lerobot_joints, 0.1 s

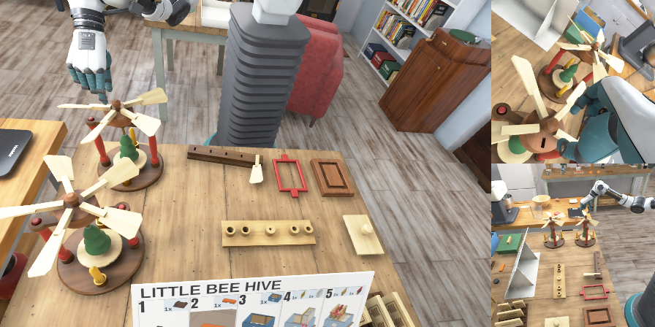R joints 49 49 61 47 -80 -16, 537 -617 290, 2 3 -100, 99 -11 2, 24, tips 15 20 124, 15 74 125, 6 44 74, -10 41 65, -22 39 60. Torso joints 396. Base. Camera 1149 -486 714, -61 28 -74, 24 96 17
{"j1.pos": 49.0, "j2.pos": 49.4, "j3.pos": 61.0, "j4.pos": 47.0, "j5.pos": -80.0, "j6.pos": -15.6, "grip.pos": 25, "thumb_x.pos": 14.9, "thumb_y.pos": 19.9, "thumb_z.pos": 124.1, "index_x.pos": 15.1, "index_y.pos": 73.6, "index_z.pos": 125.1, "middle_x.pos": 5.9, "middle_y.pos": 43.7, "middle_z.pos": 74.0, "ring_x.pos": -9.8, "ring_y.pos": 40.9, "ring_z.pos": 65.2, "little_x.pos": -21.5, "little_y.pos": 39.1, "little_z.pos": 59.6, "t1.pos": 395.5, "forward.pos": 0.0, "left.pos": 0.0, "turn_left.pos": 0.0}

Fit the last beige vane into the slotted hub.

{"j1.pos": 50.3, "j2.pos": 48.9, "j3.pos": 65.4, "j4.pos": 50.7, "j5.pos": -85.9, "j6.pos": -19.2, "grip.pos": 24, "thumb_x.pos": 15.0, "thumb_y.pos": 19.7, "thumb_z.pos": 124.1, "index_x.pos": 14.9, "index_y.pos": 73.6, "index_z.pos": 125.0, "middle_x.pos": 5.8, "middle_y.pos": 43.8, "middle_z.pos": 74.2, "ring_x.pos": -9.8, "ring_y.pos": 40.1, "ring_z.pos": 66.0, "little_x.pos": -21.1, "little_y.pos": 39.1, "little_z.pos": 59.1, "t1.pos": 395.5, "forward.pos": 0.0, "left.pos": 0.0, "turn_left.pos": 0.0}
